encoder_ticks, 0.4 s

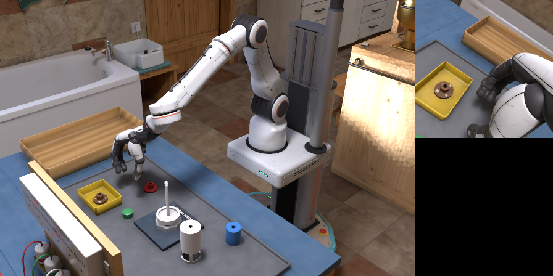R joints -5 18 100 -64 70 94, 664 -76 101, 16 1 -99, 13 -99 1, 55, tips 21 28 177, 34 104 178, 9 104 177, -14 57 92, -30 56 83. Torso joints 374. Base. Camera 1261 1040 972, -55 -66 -51, -76 65 0
1987,2256,3189,1325,2847,3121,55,21,28,177,34,104,178,9,104,177,-14,57,92,-30,56,83,374,0,0,2048

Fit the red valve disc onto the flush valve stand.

1953,2161,3333,1322,2822,3172,55,21,28,177,34,104,178,8,104,178,-14,57,94,-30,55,85,373,0,0,2048
